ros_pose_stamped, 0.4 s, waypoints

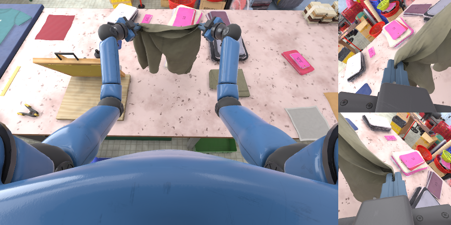R 816 -174 489, 82 40 -42, 57 -57 59, 3. L 816 172 488, 82 -39 -41, -57 -57 -59, 4. Base. Head 0 66. Camera 91 0 984, 41 0 -91, 0 -100 0
right_pose: {position: {x: 0.8160, y: -0.1742, z: 0.4888}, orientation: {x: 0.704, y: 0.461, z: 0.536, w: 0.069}}
right_gripper: {position: 0.0034}
left_pose: {position: {x: 0.8157, y: 0.1725, z: 0.4882}, orientation: {x: -0.705, y: 0.459, z: -0.536, w: 0.070}}
left_gripper: {position: 0.0044}
base: {forward: 0.0000, left: 0.0000, turn_left: 0.000}
head: {pan: 0.001, tilt: 1.152}

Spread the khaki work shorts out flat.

right_pose: {position: {x: 0.7617, y: -0.1751, z: 0.4228}, orientation: {x: 0.705, y: 0.493, z: 0.508, w: 0.055}}
right_gripper: {position: 0.0015}
left_pose: {position: {x: 0.7612, y: 0.1734, z: 0.4230}, orientation: {x: -0.705, y: 0.492, z: -0.508, w: 0.056}}
left_gripper: {position: 0.0055}
